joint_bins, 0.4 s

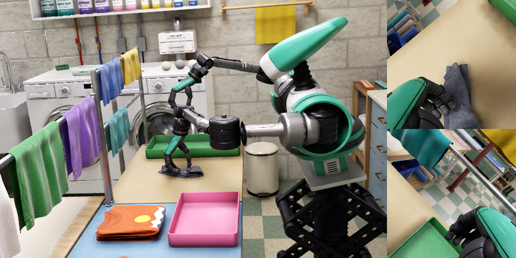R joints 143 78 -114 111 89 -66 24, 527 -319 209, 8 2 -100, 98 18 8, 31, tips 15 24 124, 21 70 125, 4 70 126, -13 70 122, -28 72 110. L joints 102 9 -91 78 78 -84 70, 520 -76 38, -38 0 -93, -93 1 38, 36, tips 15 -21 124, 21 -73 126, 4 -72 126, -13 -73 122, -28 -75 109. Torso joints 201. Base. Camera 369 1550 675, 6 -96 -29, -100 -4 -8

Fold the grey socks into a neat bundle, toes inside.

128 128 128 128 128 128 128 82 128 128 128 128 128 128 128 128 128 128 128 128 128 128 128 129 129 129 129 128 127 128 97 128 128 128 128 128 128 128 128 128 128 128 128 128 128 128 128 128 128 128
